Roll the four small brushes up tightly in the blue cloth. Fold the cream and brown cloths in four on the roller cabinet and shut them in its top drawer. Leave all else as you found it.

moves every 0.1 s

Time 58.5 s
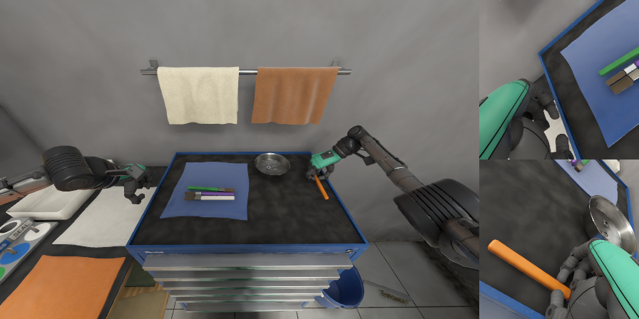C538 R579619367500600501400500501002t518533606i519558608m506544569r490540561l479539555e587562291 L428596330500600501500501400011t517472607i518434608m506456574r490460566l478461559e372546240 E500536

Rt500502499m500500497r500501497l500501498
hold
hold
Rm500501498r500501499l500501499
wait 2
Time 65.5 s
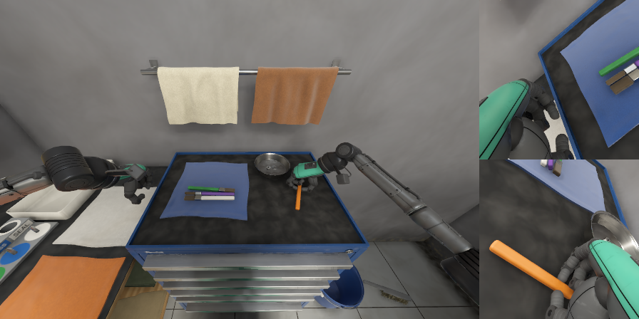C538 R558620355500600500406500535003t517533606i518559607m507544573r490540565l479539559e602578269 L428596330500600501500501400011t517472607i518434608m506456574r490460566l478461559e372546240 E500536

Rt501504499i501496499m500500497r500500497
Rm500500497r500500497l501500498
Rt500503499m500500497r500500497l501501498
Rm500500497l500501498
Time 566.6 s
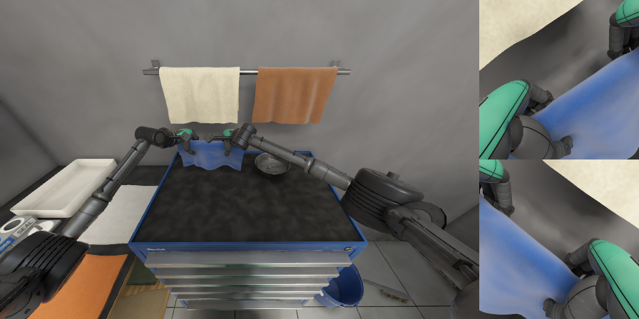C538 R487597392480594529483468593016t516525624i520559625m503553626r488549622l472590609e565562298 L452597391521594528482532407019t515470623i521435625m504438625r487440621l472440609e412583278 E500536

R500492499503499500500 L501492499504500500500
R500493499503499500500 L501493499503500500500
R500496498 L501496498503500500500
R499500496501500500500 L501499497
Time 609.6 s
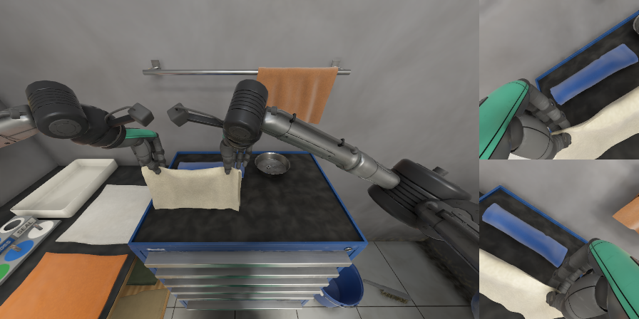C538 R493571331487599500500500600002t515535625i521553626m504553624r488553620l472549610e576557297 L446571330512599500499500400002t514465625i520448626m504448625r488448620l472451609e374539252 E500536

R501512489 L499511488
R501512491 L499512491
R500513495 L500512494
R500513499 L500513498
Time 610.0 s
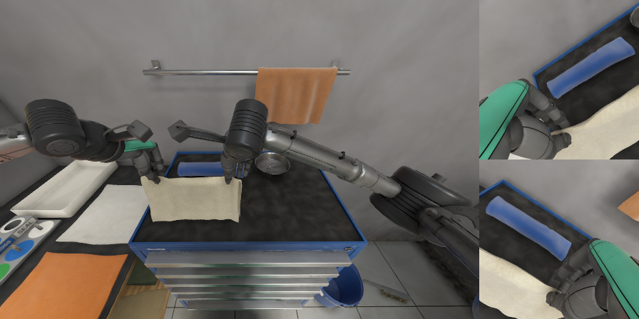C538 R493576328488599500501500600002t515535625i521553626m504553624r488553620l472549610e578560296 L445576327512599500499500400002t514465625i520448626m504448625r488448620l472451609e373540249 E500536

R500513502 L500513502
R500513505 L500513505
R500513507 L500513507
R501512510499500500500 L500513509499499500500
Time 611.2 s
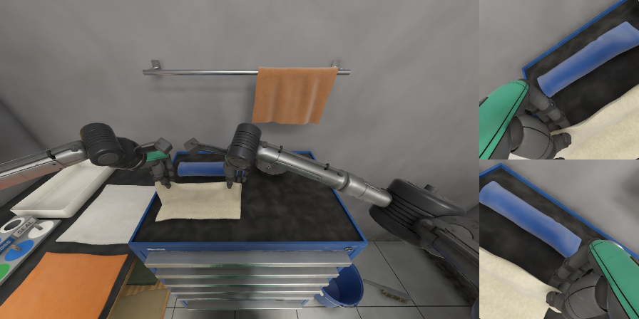C538 R493591338488599495500505600002t515535625i521553626m504553624r488553620l472549610e578565294 L445591338512599495500495400002t514465625i520448626m504448625r488448620l472451609e377545257 E500536

R500511512499500500500 L500512512
R500511512499500500500 L501511511499500500500
R500511511498500500500 L500511510499500500500e504502508
R500511510 L500511510498500500500e504502508
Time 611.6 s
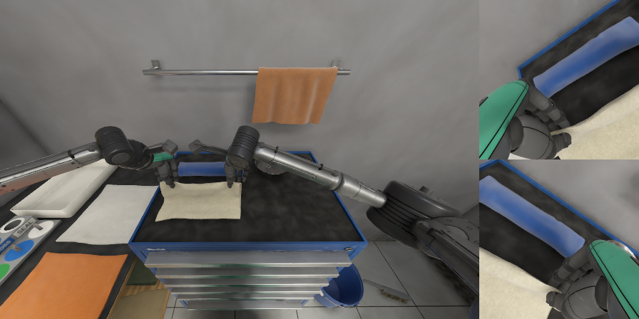C538 R493596343488599493500507600002t515535625i521553626m504553624r488553620l472549610e577567293 L445596342512599493500493400002t514465625i520448626m504448625r488448620l472451609e378547261 E500536

R500511510499500500500 L500510510e505502509
R500510510499500500500 L501510510498500500500
R501511510498500500500 L500510510
R501510510498500500500 L500510510499500500500
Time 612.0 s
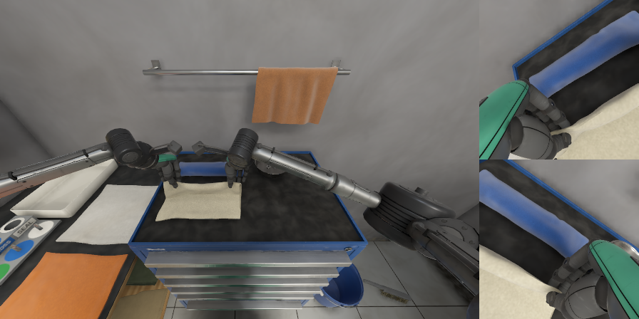C538 R493600347488599491500509600002t515535625i521553626m504553624r488553620l472549610e576567294 L445600346512599490500490400002t514465625i520448626m504448625r488448620l472451609e380548264 E500536

R500510510498500500500 L500510510499500500500
R499510509e497499501 L500510510498500500500
R500510509499500500500 L500510510
R501509510498501500500 L500510510498499500500
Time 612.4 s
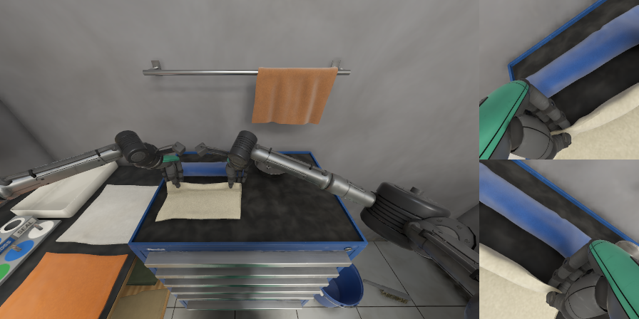C538 R493605351488599488500512599002t515535625i521553626m504553624r488553620l472549610e575568294 L445605350512599488499488401002t514465625i520448626m504448625r488448620l472451609e383550267 E500536

R500510510 L500510509
R500510510498500500500 L500510510498500500500
R500510509 L500510510
R500509509499500500500 L500509509499500500500
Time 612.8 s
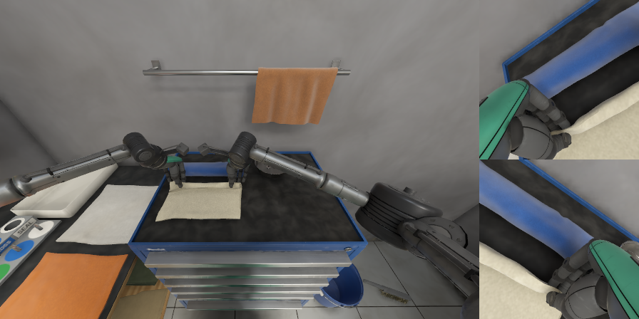C538 R493609355488598486500515599002t515535625i521553626m504553624r488553620l472549610e572568294 L445609354512598486500486401002t514465625i520448626m504448625r488448620l472451609e385552271 E500536

R500509508499500500500 L500508508499500500500
R500507507 L500507507499500500500
R500506506499500500500 L500507506499500500500
R500505505499500500500 L500506505
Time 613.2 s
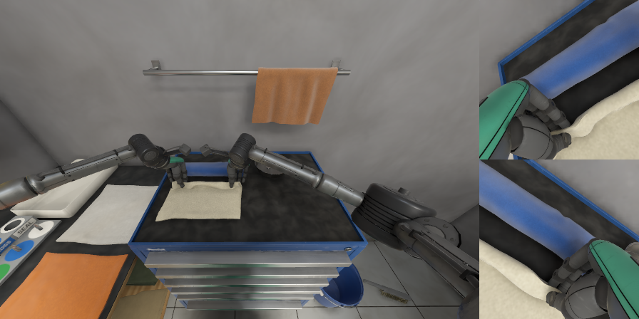C538 R493612358488598484500516599002t515535625i521553626m504553624r488553620l472549610e570569294 L445612357512598484500484401002t514465625i520448626m504448625r488448620l472451609e387553273 E500536

R500505505 L500505504499500500500
R500503503499500500500 L500503503
hold
hold
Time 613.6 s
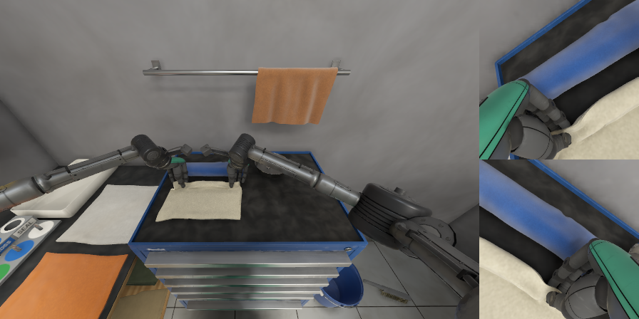C538 R493613359488598483500518598002t515535625i521553626m504553624r488553620l472549610e569569295 L445614358512598483500483401002t514465625i520448626m504448625r488448620l472451609e388554274 E500536

R501500500
hold
Rt502521492i499489496m500496499r500501500l500501500 Lt503479492i500511496m500505498r500499500l500499500
Rt501510496i500499498m500503500r500506501l499508500 Lt502490496i500501498m500497499r500493501l499495500
Rt500497499i500512501m500511501r500509501l499514500 Lt501503499i500491500m500489500r500488501l499485500
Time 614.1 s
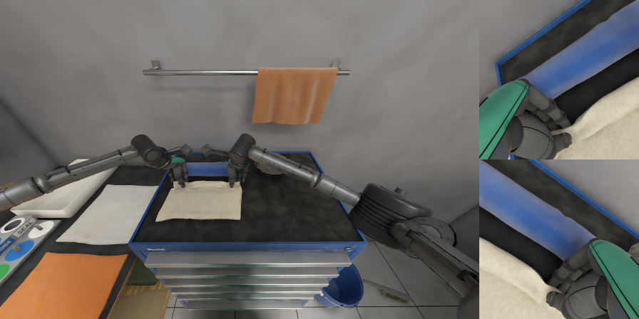C538 R493614359488598483500517598003t515536624i521554625m504555625r488557621l472553610e569569295 L445614358512598483500483401004t515465624i521447626m504445625r488444621l472448609e388554274 E500536

Rt500492499i500511499m500512500r500509501l500515500 Lt500507500i499486501m500487500r500488501l500483500
Rt500489500i500512499m500511500r500508500l501512500 Lt501510500i500486499m500488500r500491501
Rt500492501i500506500m500505500l501507500 Lt500507500i500492499m500494500l501493500
Rt500497501r500503500 Lt500502500i500498499m500498500r500498500
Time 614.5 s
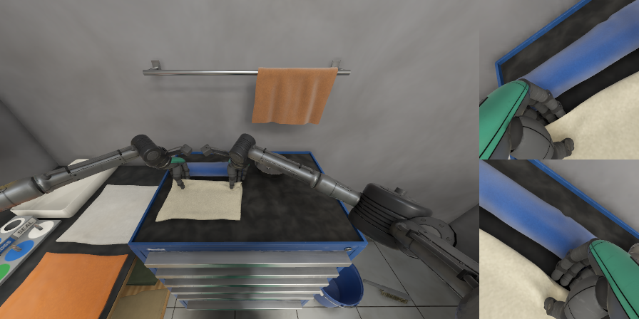C538 R493614359488598483500517598025t515527624i521567625m504567625r488566621l472568610e569569295 L445614358512598483500483401026t515473624i521433625m504433625r488433622l472432609e388554274 E500536

Ri500500501 Lm500501500
Ri500499500
Rt499501500
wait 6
R500496500501500501500 L500496500
R500492500 L500492500501500501500
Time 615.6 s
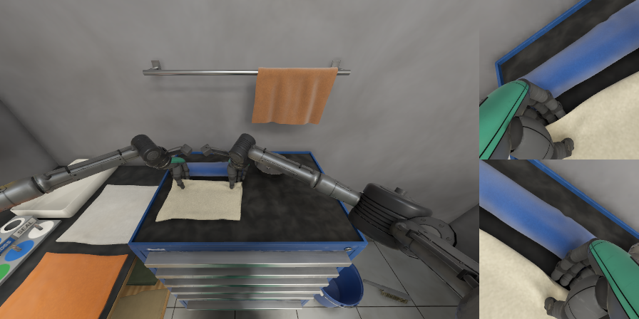C538 R493613359488598483500517599024t515528624i521566626m504567625r488566621l472568610e570569295 L445613358512598483500483401024t515473624i521434625m504434625r488433622l472431609e388554274 E500536

R500490500502501500500 L501490500
R500489500 L501490500502500500500
R499489499502500500500 L500489499
R499488498502500501500 L500488498502500500500
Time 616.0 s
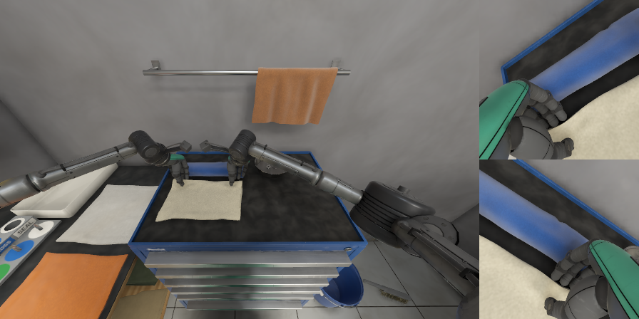C538 R493609359488598486501515599024t515528624i521566626m504567625r488566621l472568610e570568295 L445609358512598485500485401024t515473624i521434625m504434625r488433622l472431609e387553274 E500536

R500486496504500500500 L500486497503500500500
R500484495505500500500 L500484495505500500500
R500483493506500500500e509494500 L500482493506500500500
R500482492506500500500 L501482492507500500500
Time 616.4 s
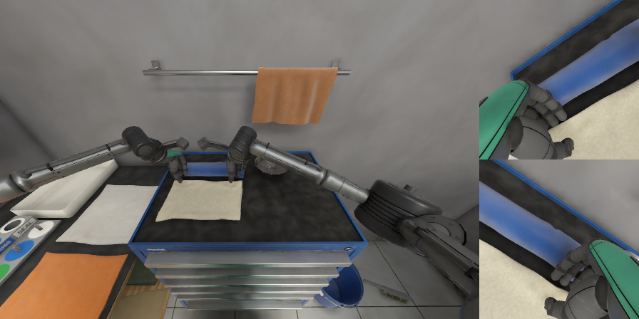C538 R493603358487599492501508600024t515528624i521566626m504567625r488566621l472568610e573567295 L445603357512599491500491400024t515473624i521434625m504434625r488433622l472431609e385551271 E500536

R500481492507500500500 L500482492507500500500
R500483493506500500500 L500483493506500500500
R500489496504500500500 L500489495
hold
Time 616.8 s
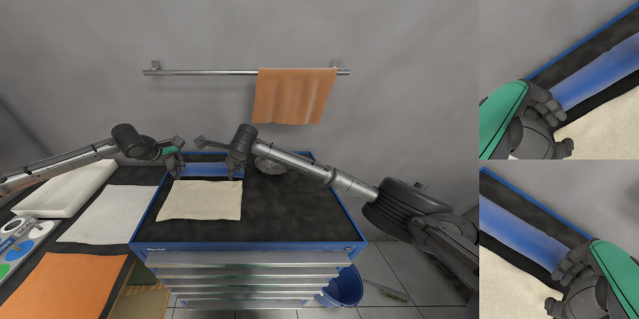C538 R493597356487599500501500600024t515528624i521566626m504567625r488566621l472568610e575565295 L446597355512599500500500400024t515473624i521434625m504434625r488433622l472431609e382549267 E500536

R500500500
L500500501
hold
hold
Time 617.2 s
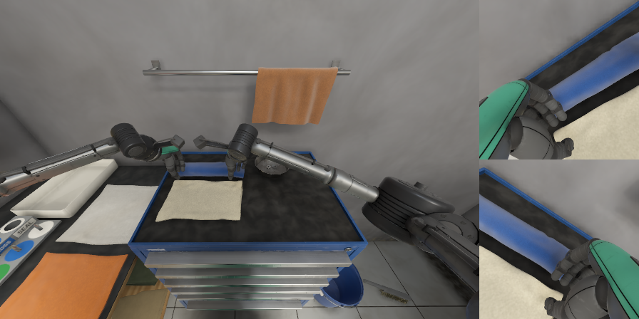C538 R493597355488599500501500600024t515528624i521566626m504567625r488566621l472568610e575565295 L446597355512599499500499400024t515473624i521434625m504434625r488433622l472431609e382549267 E500536

R501496498503500500500 L499500497501507500500t500503500i500497500m500497500r500497500l500497500
R502493498506500500500 L498501495501513500500
R503491498507500500500 L497501494501517501500
R503492498507500500500 L498501494500517501500e495494493
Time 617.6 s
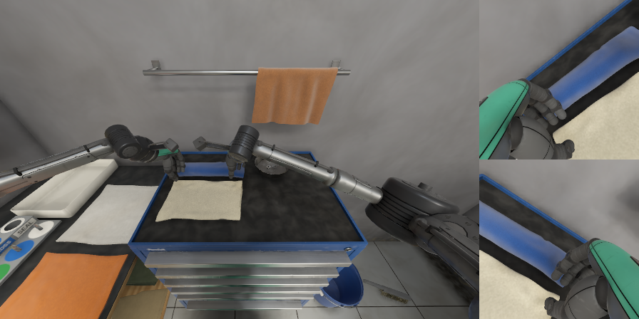C538 R494594355488599507501493600024t515528624i521566626m504567625r488566621l472568610e577565294 L445597353511599499485500401029t515475624i521431625m504431625r488430622l472429609e381549265 E500536

R503492498508500500500 L498501495500517501500
R503492498508500500500 L497501495500517500500
R503492498507500500500 L498501494500517500500
R503492498507499500500 L497501494501517500500
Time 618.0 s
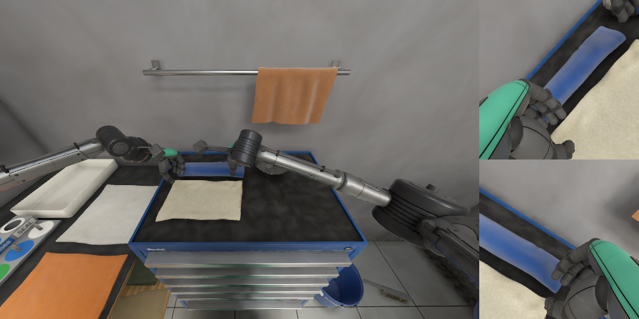C538 R495591355488598517501483598024t515528624i521566626m504567625r488566621l472568610e580565293 L444598351509599496462500408030t515476624i521431625m504431625r488430622l472429609e379547262 E500536

R503492498508499500500 L497501494501517500500
R503492498508500500500 L497501494500517501500
R503492498507500500500 L498502494500517501500
R503492498507500500500 L498502494500518501500
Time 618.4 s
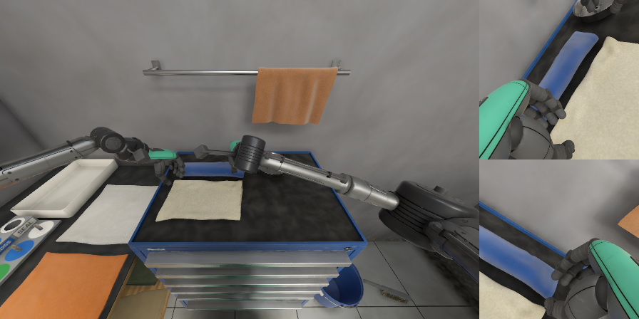C538 R496588355488595528500472596024t515528624i521566626m504567625r488566621l472568610e582565292 L443598348507600495441500419030t515476624i521431625m504431625r488430622l472429609e379548262 E500536

R503493499508500501500 L498502494500518500500
R503493498508500501500e506497498 L498502494500517500500
R503492498507500500500 L498504494500517500500
R503491499507500500500 L498505494501517500500
